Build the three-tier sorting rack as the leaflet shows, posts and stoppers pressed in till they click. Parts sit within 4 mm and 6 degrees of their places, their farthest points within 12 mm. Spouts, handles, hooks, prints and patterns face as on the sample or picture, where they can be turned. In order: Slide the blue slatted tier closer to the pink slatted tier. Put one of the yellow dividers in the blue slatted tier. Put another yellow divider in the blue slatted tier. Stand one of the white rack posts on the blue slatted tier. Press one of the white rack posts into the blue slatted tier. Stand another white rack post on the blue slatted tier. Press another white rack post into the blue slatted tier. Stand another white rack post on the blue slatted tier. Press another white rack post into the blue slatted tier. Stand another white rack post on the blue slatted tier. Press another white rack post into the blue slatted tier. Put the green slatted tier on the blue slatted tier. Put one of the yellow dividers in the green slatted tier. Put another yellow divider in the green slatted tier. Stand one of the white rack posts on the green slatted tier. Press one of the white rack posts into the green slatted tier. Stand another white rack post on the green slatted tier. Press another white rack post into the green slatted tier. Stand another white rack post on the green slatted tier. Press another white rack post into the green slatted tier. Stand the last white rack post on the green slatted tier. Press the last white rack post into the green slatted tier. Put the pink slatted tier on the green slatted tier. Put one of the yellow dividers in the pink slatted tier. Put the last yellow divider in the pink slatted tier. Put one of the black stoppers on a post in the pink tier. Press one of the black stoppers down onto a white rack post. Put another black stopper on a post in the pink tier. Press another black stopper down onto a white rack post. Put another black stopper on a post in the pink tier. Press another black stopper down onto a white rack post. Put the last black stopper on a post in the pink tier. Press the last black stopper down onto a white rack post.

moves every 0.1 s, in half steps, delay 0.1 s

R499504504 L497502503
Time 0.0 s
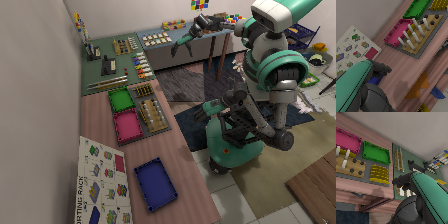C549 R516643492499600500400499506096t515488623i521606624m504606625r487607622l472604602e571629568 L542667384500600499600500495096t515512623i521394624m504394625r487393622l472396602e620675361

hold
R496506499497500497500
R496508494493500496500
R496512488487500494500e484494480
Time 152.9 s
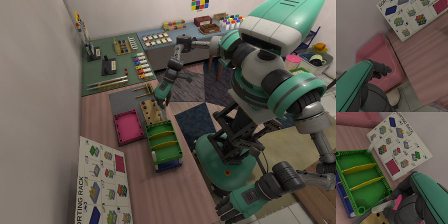C549 R490662397500600501431500428004t515532624i516558625m507545563r490543556l478542551e514630496 L549666288500600500594500534096t515512623i521394624m504394625r487393622l472396602e645658308

R538498393500518500500e472496389
R540500393500518500500e482500384
R540500393499518502500e491496381
R540502393499518502500e500492380
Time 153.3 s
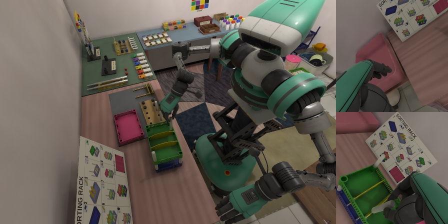C549 R496662378500600501423501436004t515532624i516558625m507545563r490543556l478542551e510629478 L549666288500600500594500534096t515512623i521394624m504394625r487393622l472396602e645658308

R540504393497516501500e510490381
R537512403498514499500
R531518420500512500500
R518526451500508500500
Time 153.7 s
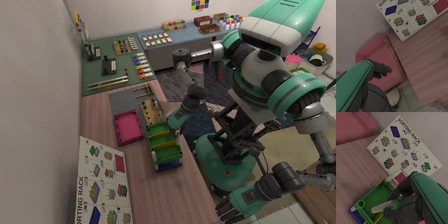C549 R504663356500600501416500446004t515532624i516558625m507545563r490543556l478542551e512628454 L549666288500600500594500534096t515512623i521394624m504394625r487393622l472396602e645658308

R506528481
R501518498497502501500
hold
hold
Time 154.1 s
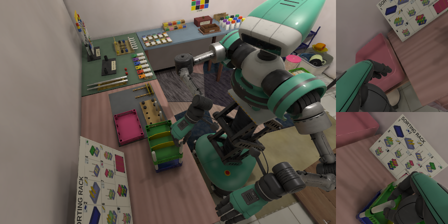C549 R507668350500600500414500449004t515532624i516558625m507545563r490543556l478542551e514630447 L549666288500600500594500534096t515512623i521394624m504394625r487393622l472396602e645658308

hold
R502502501501498498500
R502506501503500497500
R499508502
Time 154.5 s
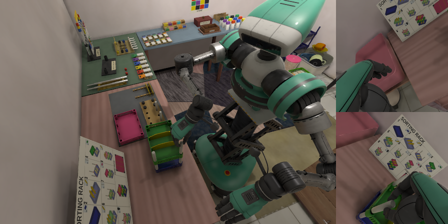C549 R507668350500600501414501449004t515532624i516558625m507545563r490543556l478542551e514630447 L549666288500600500594500534096t515512623i521394624m504394625r487393622l472396602e645658308

R497508501
R497508501
R497506501
R497506501
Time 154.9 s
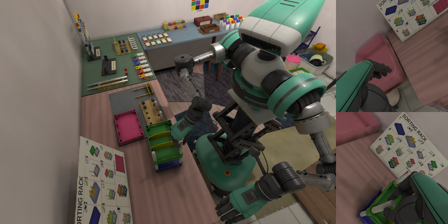C549 R507670350501600502414502449004t515532624i516558625m507545563r490543556l478542551e514630446 L549666288500600500594500534096t515512623i521394624m504394625r487393622l472396602e645658308

R497506501
R497510501
R500512500
hold
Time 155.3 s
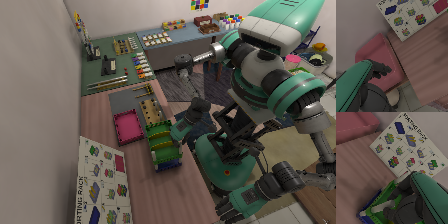C549 R506672350501600502414501449004t515532624i516558625m507545563r490543556l478542551e514631447 L549666288500600500594500534096t515512623i521394624m504394625r487393622l472396602e645658308

R502502501
hold
hold
R500502500t501508498i501493498
Rt500503499i500497499
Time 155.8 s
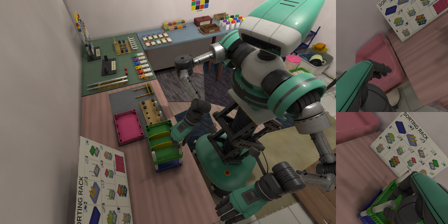C549 R506673350501600502414502449004t515532624i516558625m507545563r490543556l478542551e514632447 L549666288500600500594500534096t515512623i521394624m504394625r487393622l472396602e645658308

R500500500t500499500i500501500
R500494500t500498500i500501500
R500482500t500498500i500502500
R502472501497500501500t500498500i500502500
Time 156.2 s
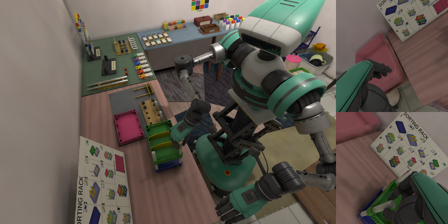C549 R506673350501600502414502449006t515531624i516560626m507545563r490543556l478542551e514632447 L549666288500600500594500534096t515512623i521394624m504394625r487393622l472396602e645658308

R511470506t500495500i499507500m500500502r500499501l500499501
R520474511t500491500i499511500m500499505r500499502l500498504
R528484516t500494500m500499504r500498506l500499503e496488511
R530496517m499499507r500499504l501498503
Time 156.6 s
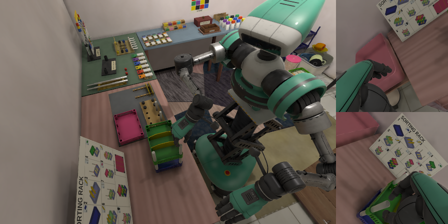C549 R508667351500600500414500449015t515525624i515566626m507544565r490542557l478540553e514630448 L549666288500600500594500534096t515512623i521394624m504394625r487393622l472396602e645658308

R521510513t500499500m499500506r500497504l501499504
R510520508500500500500m500500502r500498503
R503520503m500500502r500499503l500501503
R501520503m500500502l500500502
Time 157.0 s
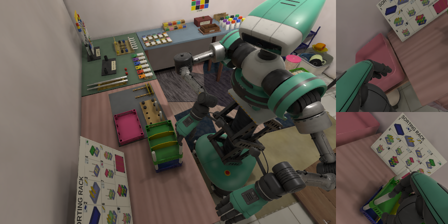C549 R512668353500600500414500449020t515522624i515572625m506543572r490539563l479539558e513630449 L549666288500600500594500534096t515512623i521394624m504394625r487393622l472396602e645658308

R501526503i500501500
R501532504r500501501
R501536504r500501501
R501538504i500501501r500501501
